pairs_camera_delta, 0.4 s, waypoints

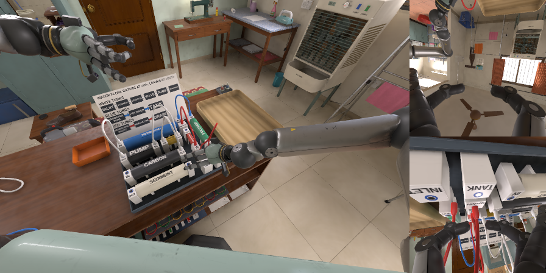R -9 60 648, -54 1 84, -76 43 -49, 25, tips 0 -22 129, 23 103 129, 0 20 131, -23 103 129. L -188 -224 393, 98 1 22, -14 -76 63, 42, tips 0 31 129, 23 -103 129, 0 -29 130, -23 -102 129. Base. Head 6 50. Camera 1475, 0 -63 -77

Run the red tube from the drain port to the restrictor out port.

R: position x=+32 y=+4 z=-19 rotation rx=-1.1 ry=-4.0 rz=-8.2 grip=-1 thumb thumb_x=+0 thumb_y=+1 thumb_z=+0 index index_x=+0 index_y=-1 index_z=+0 middle middle_x=+0 middle_y=+0 middle_z=+0 ring ring_x=+0 ring_y=+0 ring_z=+0 | L: position x=+0 y=+0 z=+0 rotation rx=+0.0 ry=-0.1 rz=+0.0 grip=+1 thumb thumb_x=+0 thumb_y=+0 thumb_z=+0 index index_x=+0 index_y=-1 index_z=+0 middle middle_x=+0 middle_y=-1 middle_z=+0 ring ring_x=+0 ring_y=+0 ring_z=+0 | base forward=+0 left=+0 turn_left=+0.0
